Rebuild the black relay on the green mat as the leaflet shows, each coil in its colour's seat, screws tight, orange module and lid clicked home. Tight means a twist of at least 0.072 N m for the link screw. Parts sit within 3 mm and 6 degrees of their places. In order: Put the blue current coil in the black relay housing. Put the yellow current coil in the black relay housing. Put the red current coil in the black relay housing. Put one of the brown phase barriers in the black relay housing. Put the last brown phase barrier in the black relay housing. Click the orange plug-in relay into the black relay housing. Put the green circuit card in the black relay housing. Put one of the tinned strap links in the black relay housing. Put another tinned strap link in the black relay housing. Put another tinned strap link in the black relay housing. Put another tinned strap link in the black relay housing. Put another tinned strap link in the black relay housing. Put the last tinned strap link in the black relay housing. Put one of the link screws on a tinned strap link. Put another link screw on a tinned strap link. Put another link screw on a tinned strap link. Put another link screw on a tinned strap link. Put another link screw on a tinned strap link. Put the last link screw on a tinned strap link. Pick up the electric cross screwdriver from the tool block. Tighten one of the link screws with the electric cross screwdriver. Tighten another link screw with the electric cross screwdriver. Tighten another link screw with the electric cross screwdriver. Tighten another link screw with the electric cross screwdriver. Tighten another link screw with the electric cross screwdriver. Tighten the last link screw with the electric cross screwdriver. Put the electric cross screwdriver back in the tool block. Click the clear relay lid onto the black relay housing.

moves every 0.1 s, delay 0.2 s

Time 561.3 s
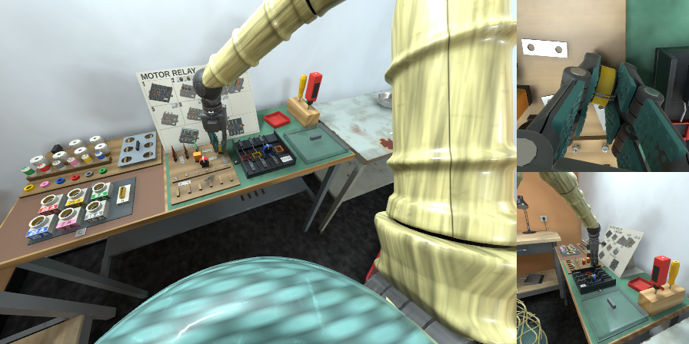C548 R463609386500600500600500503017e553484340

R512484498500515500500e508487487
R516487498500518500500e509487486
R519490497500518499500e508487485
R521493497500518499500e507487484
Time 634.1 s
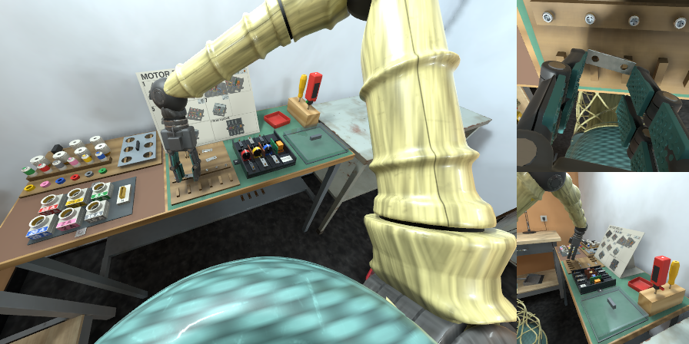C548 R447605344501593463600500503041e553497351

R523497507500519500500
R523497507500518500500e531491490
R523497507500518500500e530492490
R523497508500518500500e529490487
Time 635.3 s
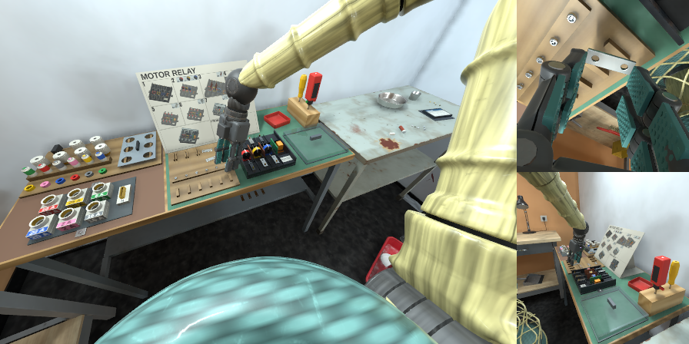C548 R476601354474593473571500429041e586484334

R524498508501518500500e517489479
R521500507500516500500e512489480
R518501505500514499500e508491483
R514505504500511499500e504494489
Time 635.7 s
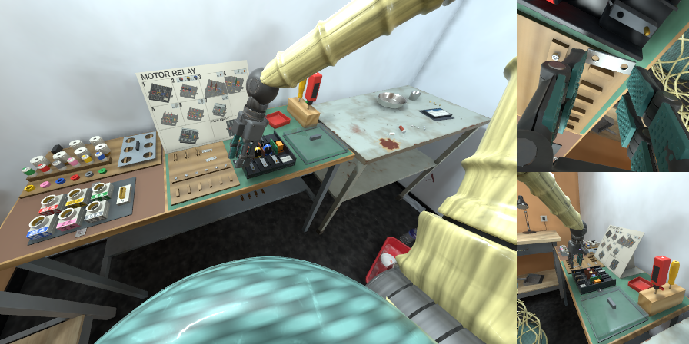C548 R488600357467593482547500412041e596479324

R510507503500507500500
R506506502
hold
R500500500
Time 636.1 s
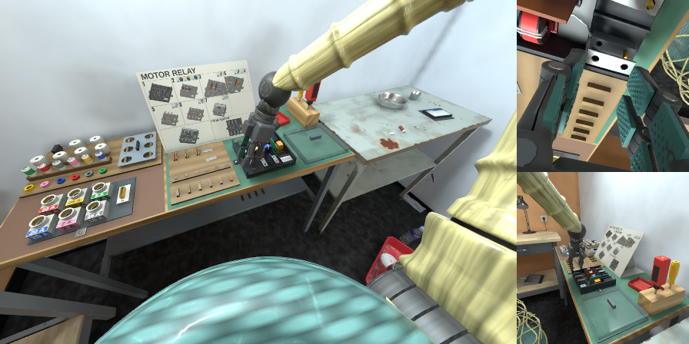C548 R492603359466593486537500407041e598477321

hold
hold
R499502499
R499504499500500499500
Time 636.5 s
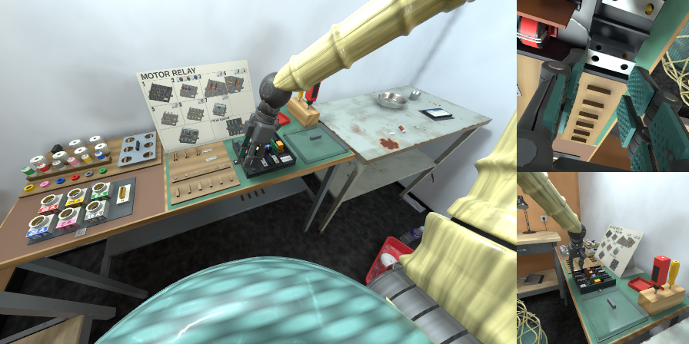C548 R493603359466593486537500407041e598477321

R499506500
R500507500
R500507500
R500506500
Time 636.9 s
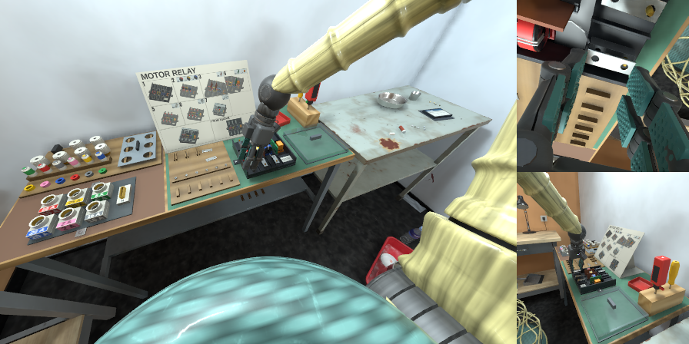C548 R493605359467593486537499407041e596477322

hold
hold
R500501499500500500510
R500501499500500500506
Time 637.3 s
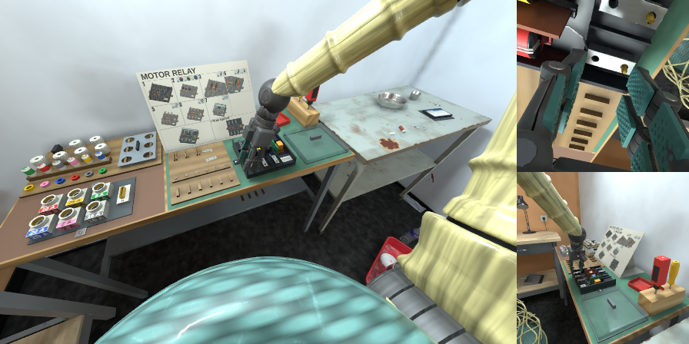C548 R493607359467593486537499407041e595478323

R499501500
hold
R500498500
R500495500
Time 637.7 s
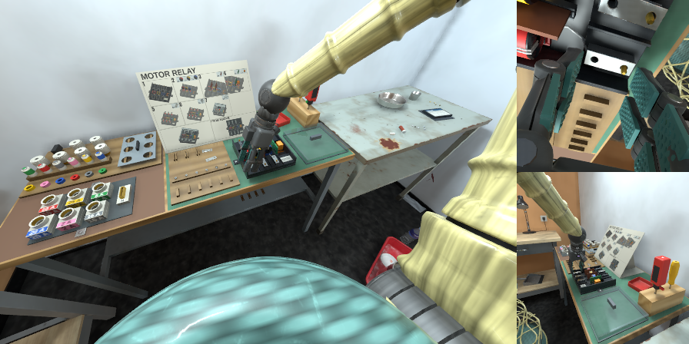C548 R492607359467593486537499407047e595478323

R498491501
R490487507502501497500
R480485514503502493475e465484496
R467489522504503487500e448488507
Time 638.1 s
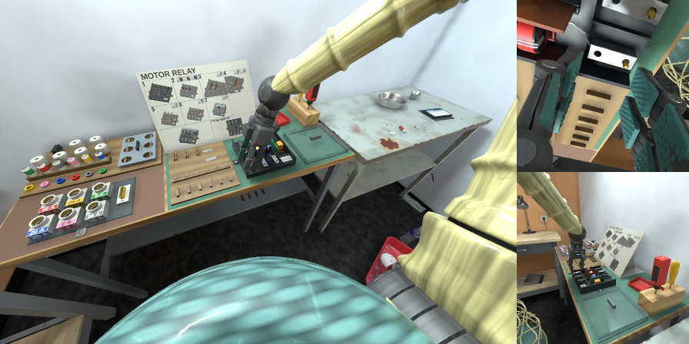C548 R491603360468594487536500407047e592475321

R459496529505503484500e439497518
R458500532506503484500e432500518
R459501530506504484500e424498509
R458501529506504484500e417499503
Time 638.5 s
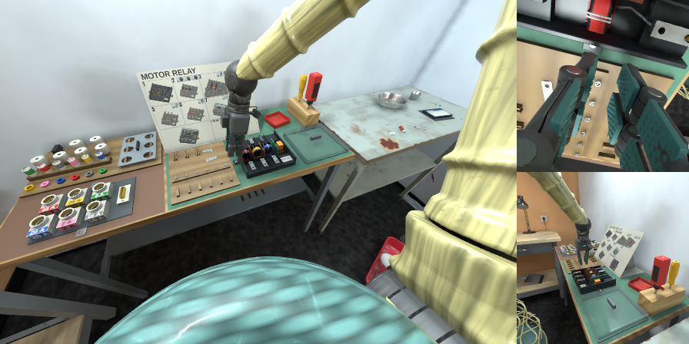C548 R475601371488599495532499405022e568473326

R457504530506503483500e414505501
R461510529506503484500e418512501
R467515525505503486500e428518501
R478516517504502490500e447517502
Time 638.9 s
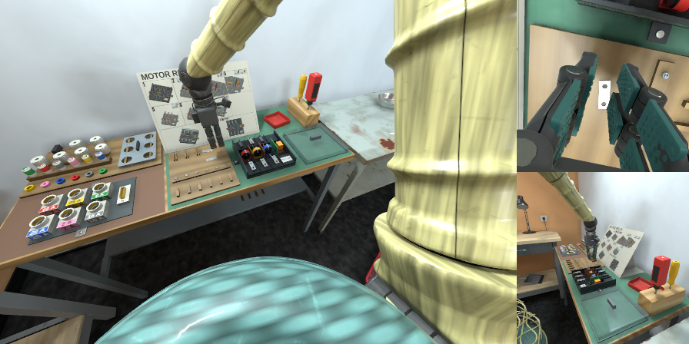C548 R458603384513599502526499404022e532476328

R488516509503501494500e469513502
R497511504e486506501
R500505501501500499500e495502500
Re499500500
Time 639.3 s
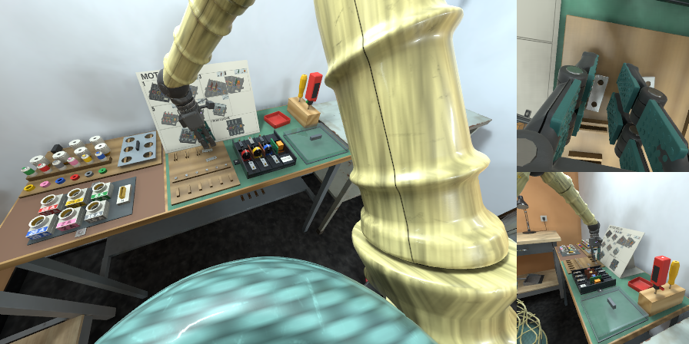C548 R451609389524597505524500403022e517481329

hold
hold
R502503500
R504508499
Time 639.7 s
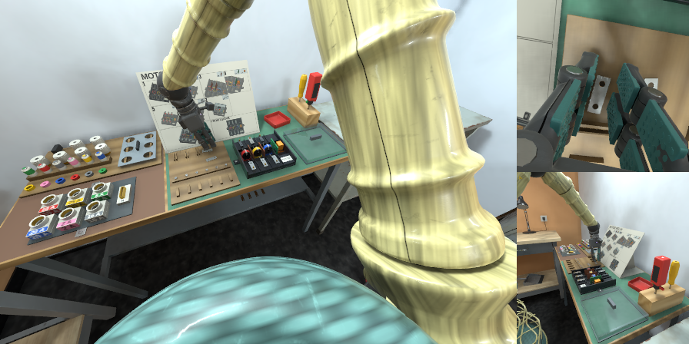C548 R451609389524597506524500403022e516482329

R503510499500501501500
R502509500
R501506500500500500500
R500504500
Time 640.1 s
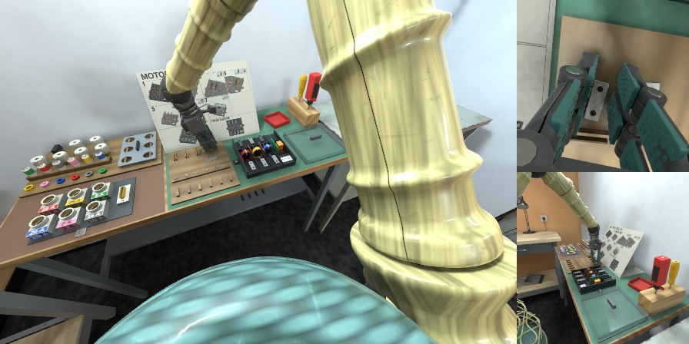C548 R452612389523597506524500403022e516482330

R499502500
R500501500500500500478
hold
hold
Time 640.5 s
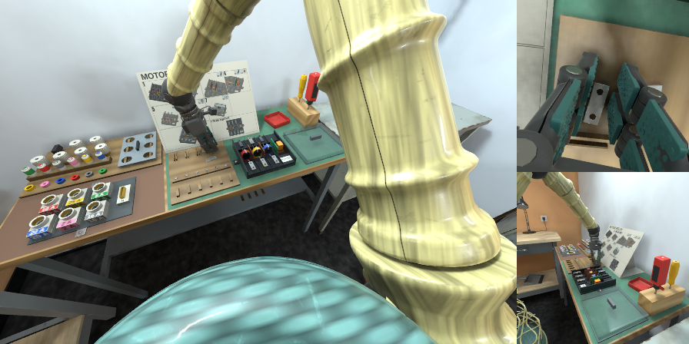C548 R452614389524597506524500403019e515483331

hold
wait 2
R500496500
R500491501500499500500
R504485501500495500500
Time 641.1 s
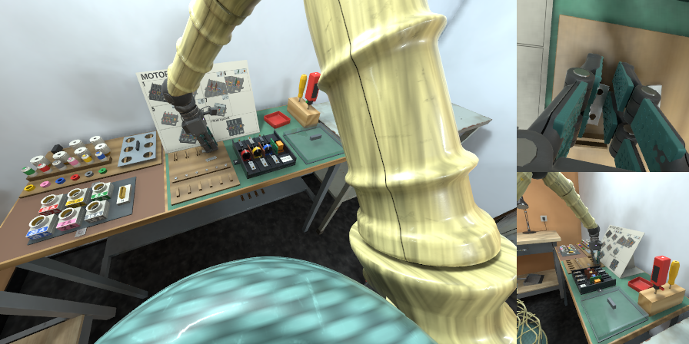C548 R452613389524597506524500403013e516483330

R509482503500490500500
R513484504500485500500e524491500
R516489505500482500500e527493503
R518492506500481500500e528494503
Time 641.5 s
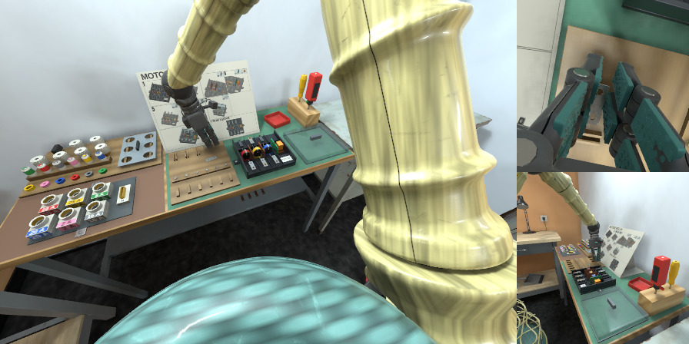C548 R456607391522597509537500407013e522479329

R519493506500481500500e528496503
R519495505500481500500e528497503
R520497506500481500500e529498504
R520497506500481500500e529499504
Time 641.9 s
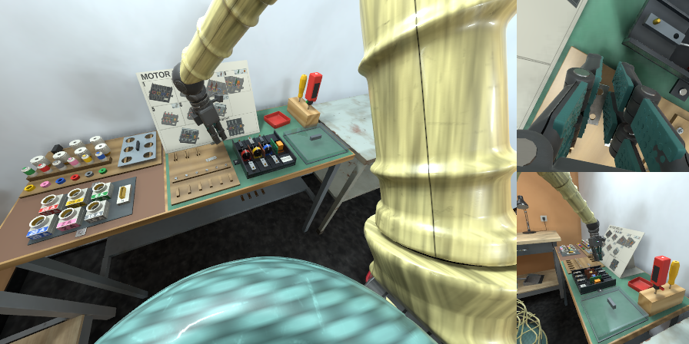C548 R464604393519597515562500422013e535477330

R520497506500481499500e530500504
R519497506500481499500
R519498506500481500500
R520498506500481500500
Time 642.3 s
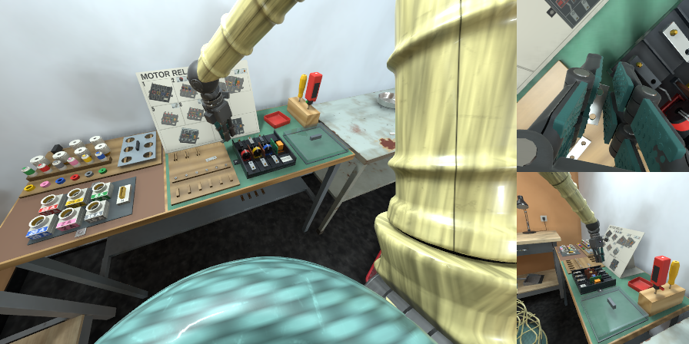C548 R473603396514597519582499443013e548477332

R520498506500481500500e535505505
R519498506500481500500e536507506
R520498506500481500500e536507505
R520498506500481500500e536508504
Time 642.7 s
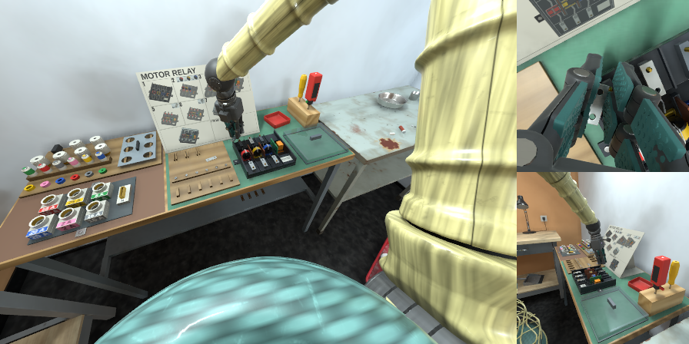C548 R481602399508597523595500469013e563479334

R520498506500482500500e535510503
R519498506500482499500e535511503
R519498506500481499500
R520498506500481500500
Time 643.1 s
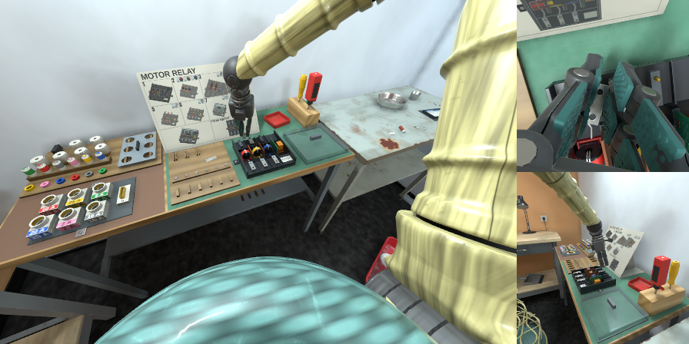C548 R490601401501597524600499497013e578483336

R520500506500481500500
R518501506500483500500
R515502505500485500500
R512505503500489500500e521513503
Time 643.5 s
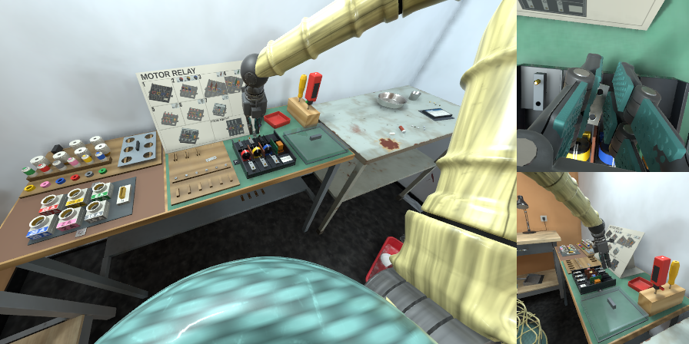C548 R498601404495597523597500525013e593489336

R509507502500493500500e514511504
R504506502e506506502
R501502500500499499500
hold
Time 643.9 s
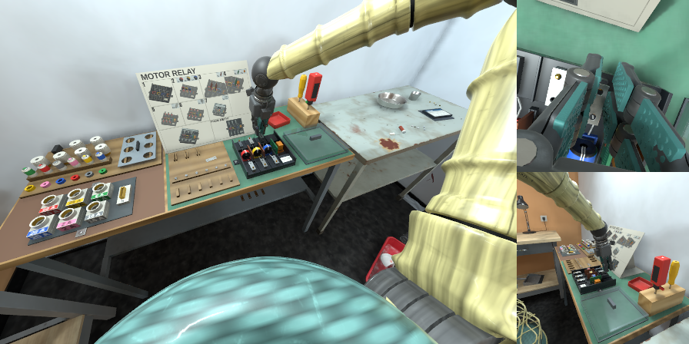C548 R502604405492597522593500536013e600493337

hold
R500502501500500501500
R500505501
R500506500
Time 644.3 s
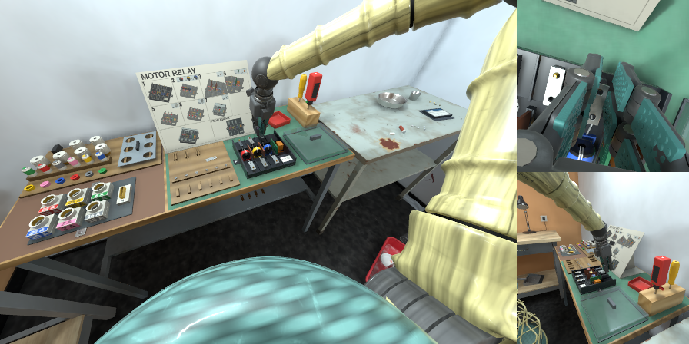C548 R503604405492597522593499537013e600493337

R500506500500501500500
R500506500
R500506500
R500504500
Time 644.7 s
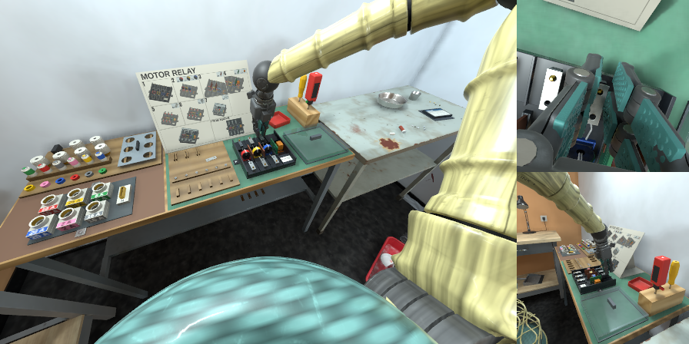C548 R503607405492597522593500536013e599494338

hold
hold
R500501500500500500510
R500501500500500500507
hold
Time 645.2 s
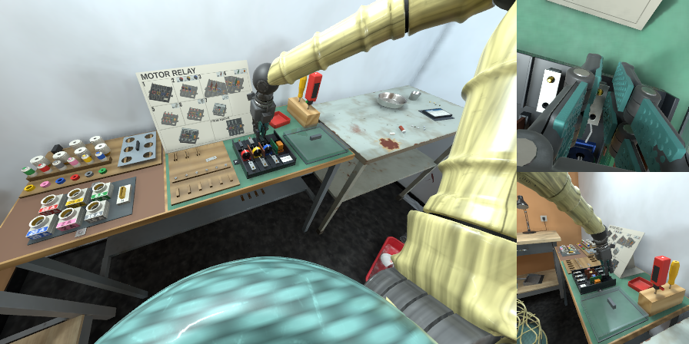C548 R503607405492597522593500536013e599494339

hold
R499496499
R499492500
R496489497499499500500e502499499
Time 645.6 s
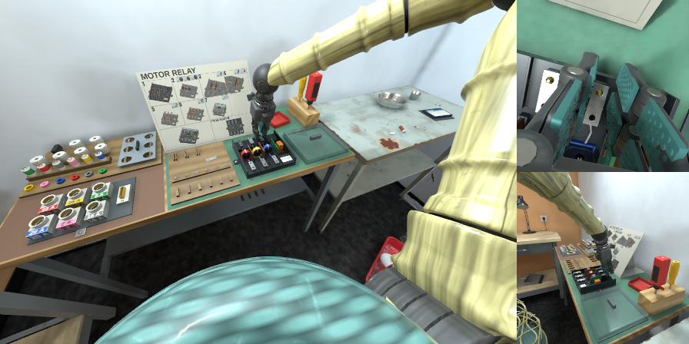C548 R503608405492597522593500536021e599494339

R488486491497499499500e497498500
R478488484494498498529e485496504
R467494477491497496500e473497509
R461499472490496495500e465499513
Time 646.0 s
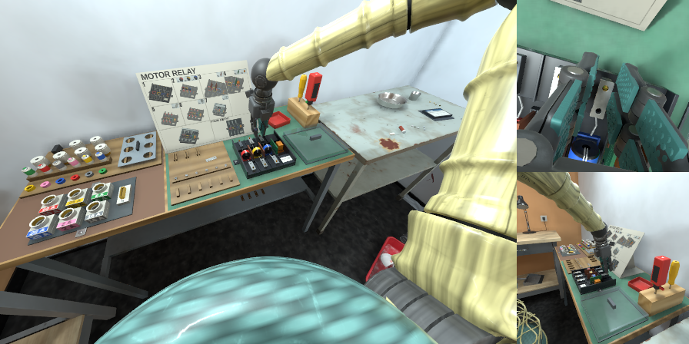C548 R499603403492598519593500537021e596493339

R459501470489496495500e462501515
R459501470489496495500e461503515
R459501471489496495500e459505514
R459502471488496495500e458506514
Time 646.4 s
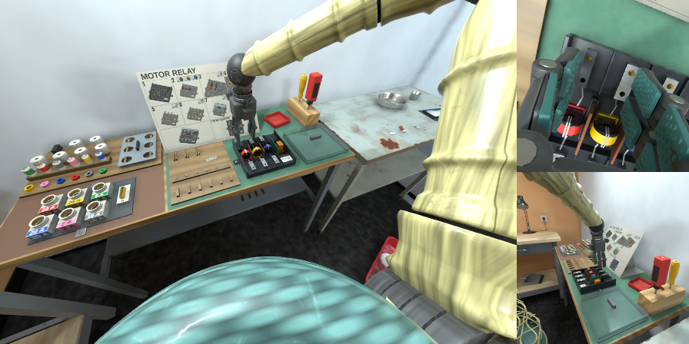C548 R483602391499600503591500542050e580493344

R460502471488496495500e457508514
R463505473490497495500e460510513
R469509477492497495500e464511511
R477511483494498497500
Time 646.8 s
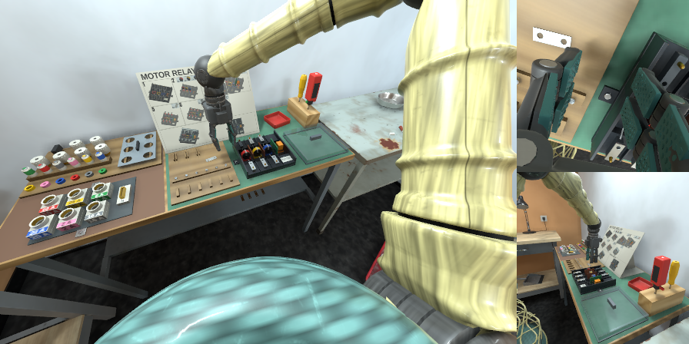C548 R467602380506599489588500547050e566494349

R487513490496499499500
R495510496498499500500
hold
hold
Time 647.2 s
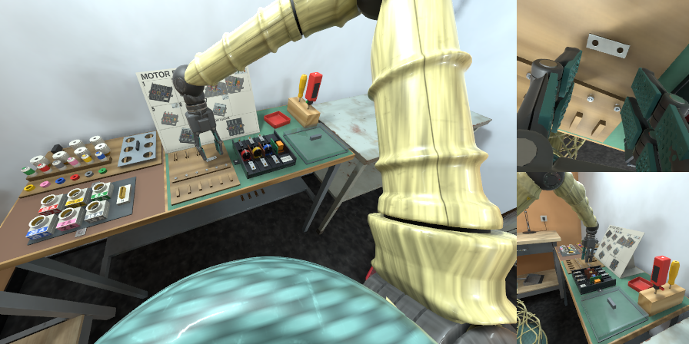C548 R457607372512597480587500550050e553499353

hold
hold
R500506500
R500512501500501499500
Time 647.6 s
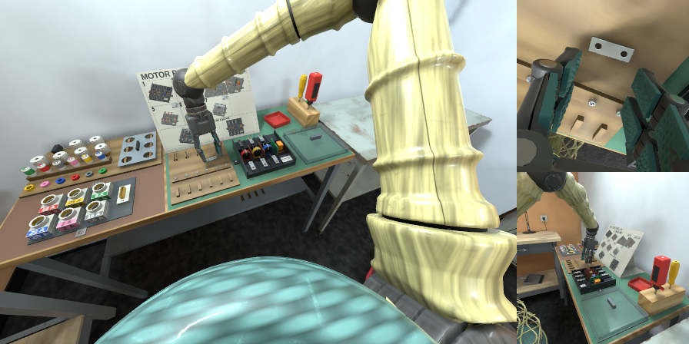C548 R457608372512597479586500550050e553499353

R499513501
R499509500500500500500
R500505499
R500503500
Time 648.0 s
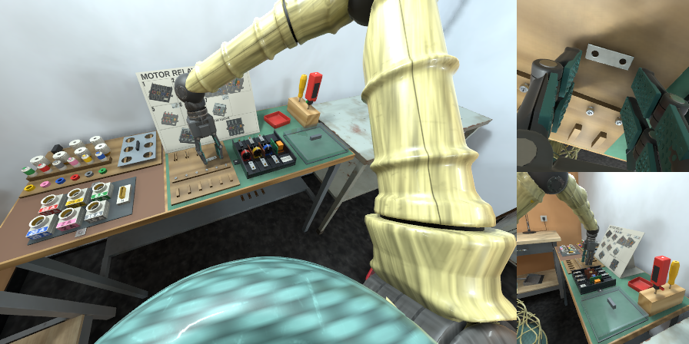C548 R457612372513597479587500550050e552501354

R500502500
hold
R500500500500500500460
R500500500500500500460
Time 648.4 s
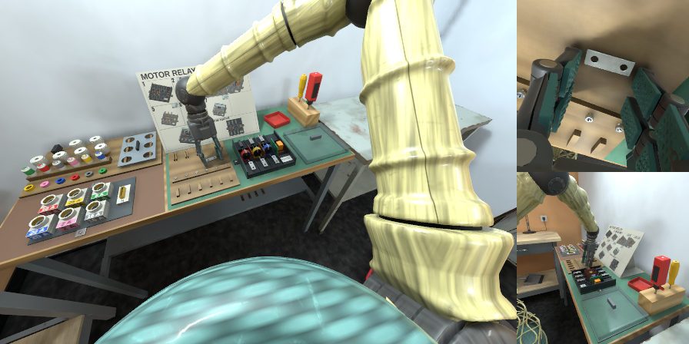C548 R457614372512597479587500550050e552501354

R500500500500500500460e502502502
R500500499500500500490e502503502
R500500500500500500490
R499500499500500500490
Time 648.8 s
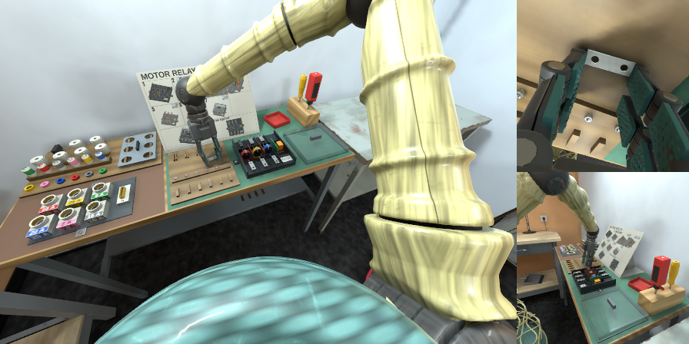C548 R457614372512597479587500550041e552502355

hold
R500500500
hold
hold
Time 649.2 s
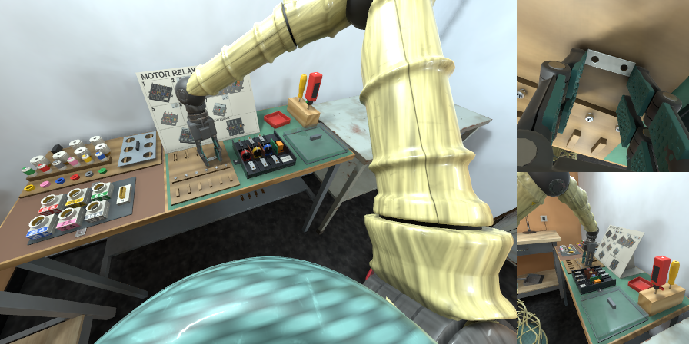C548 R457614372512597479587500550041e552501355

hold
R500496499
R500491500500499500500
R502486502500494500500
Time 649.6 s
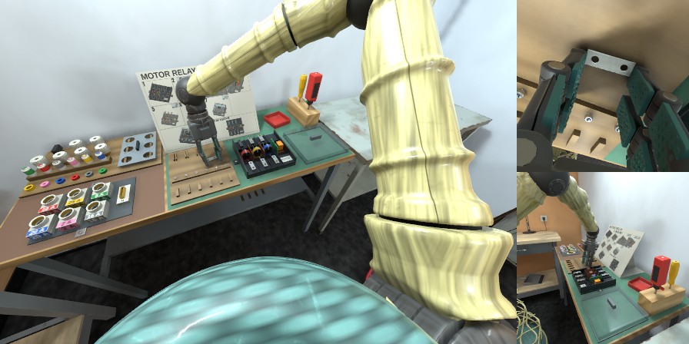C548 R457613372512597479587500550041e552501354

R506485504500489500500
R509487507500485500500
R512490509500482500500e511503502
R513492510500481500500e512504503
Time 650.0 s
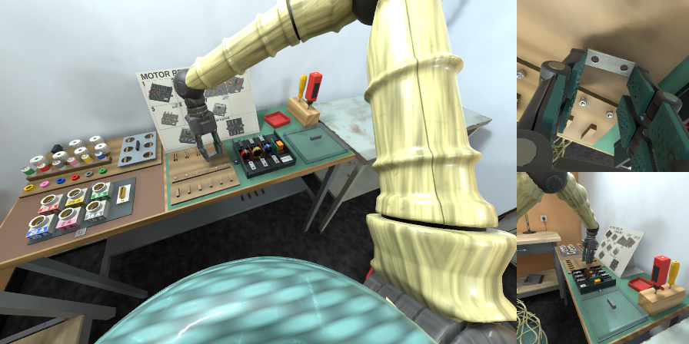C548 R459608373514597481580500559041e554500354

R514494509500481500500e511503502
R514495510500481499500e511503502
R514496510500481499500e511504502
R514497511500481499500e512503501
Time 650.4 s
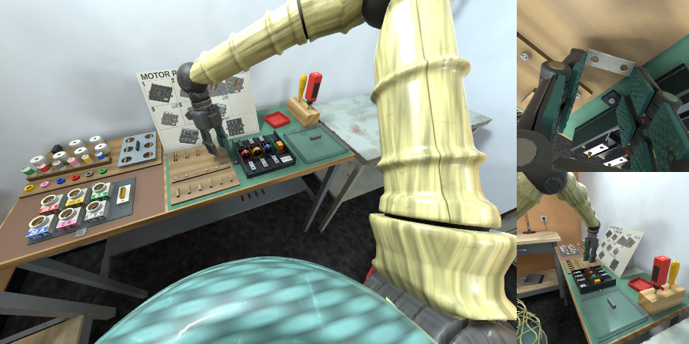C548 R465605378519597486557500582041e560502355

R514497510500481500500e513503501
R514496510500481500500e513503501
R514497511501481500500e513503501
R514497511501481500500e514503500
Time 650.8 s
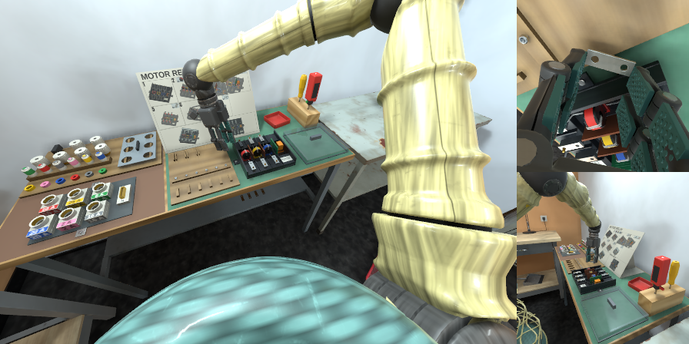C548 R471603383523597492532501595041e566503355

R514497510500481500500e514503500
R515497510500481499500e515504500
R515497511500481499500
R514498511500481500500
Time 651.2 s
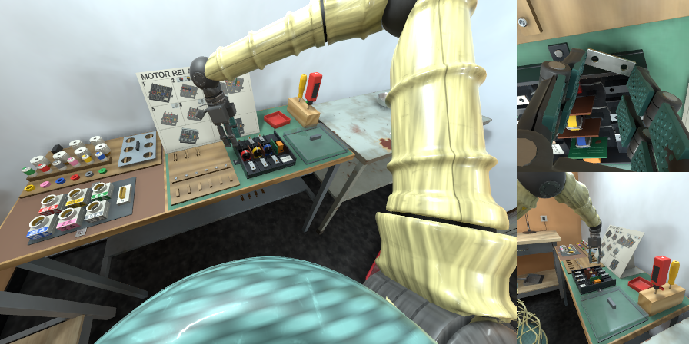C548 R478602388524597499503501600041e572505355

R513498511500481500500
R512500509501483500500
R511502508501485500500e514506501
R508505506500489500500e511508502
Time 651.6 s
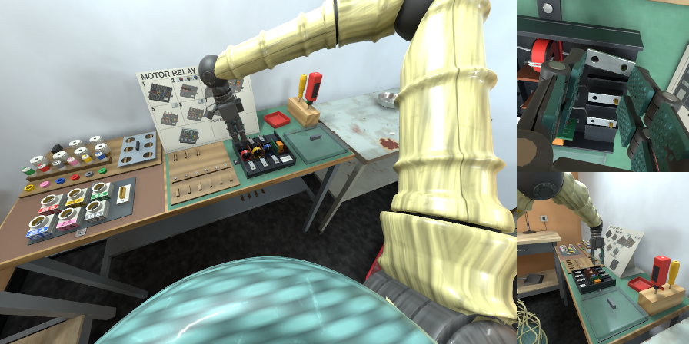C548 R484601392524597505475501597041e579506355

R506507504500493500500e506506502
R503504502
R501500500500499500500
R500500500
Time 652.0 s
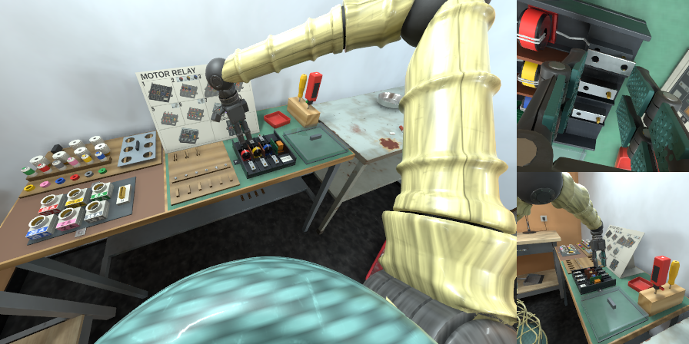C548 R487604394523597508464500593041e582508356

hold
hold
R499501499
R499503499
R500506500
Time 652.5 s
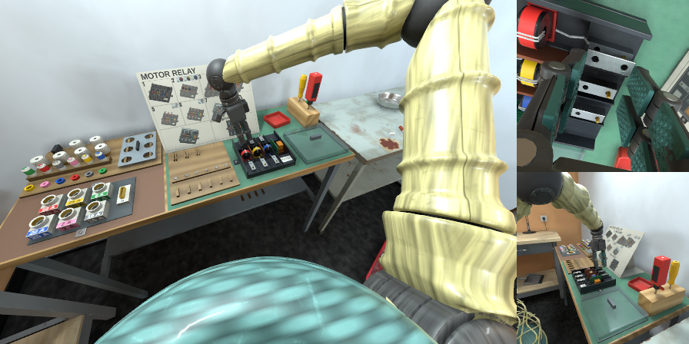C548 R487604395523597508464501593041e582509356

R500507500
R500507500
R500506500
hold
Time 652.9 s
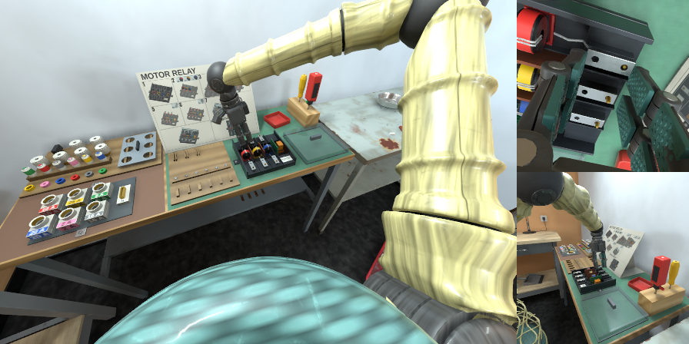C548 R487606394523597508464501593041e581509356

hold
R500501500500500499510
R500501500500500499506
hold
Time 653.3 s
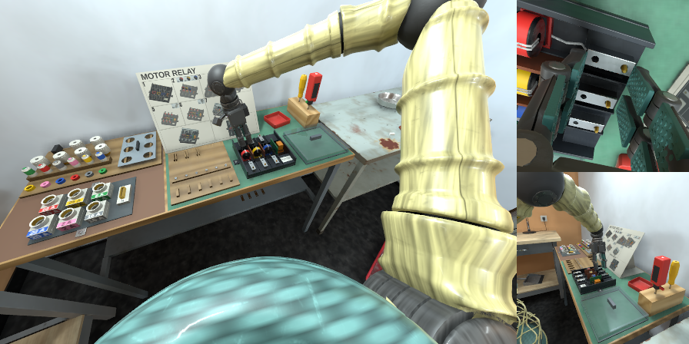C548 R487607395523597508464501593041e581510357

hold
hold
R499495499
R499490499500501500500
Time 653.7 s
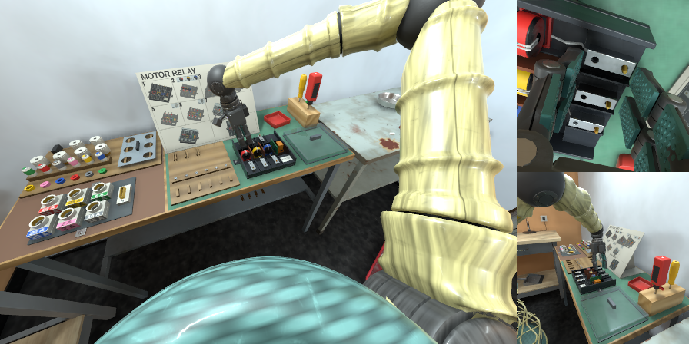C548 R487608395523597508464501593047e581510357

R497487496500505501500e502497498
R494488492500510502471
R491491488499514503500
R489494485499516504500
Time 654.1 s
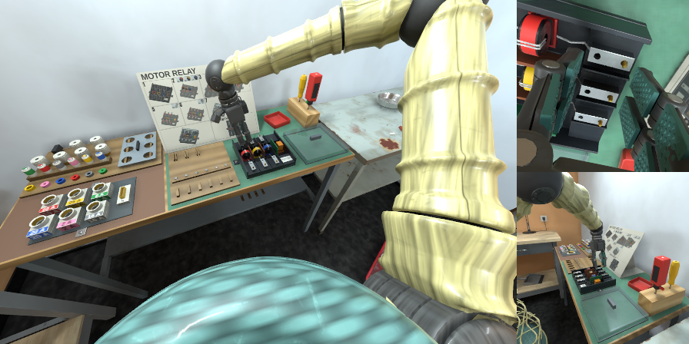C548 R485603393522597506471501596045e581508355

R488497484499517504500
R488499484499517504500e497497499
R488500484500517503500e497498499
R488500483500517503500
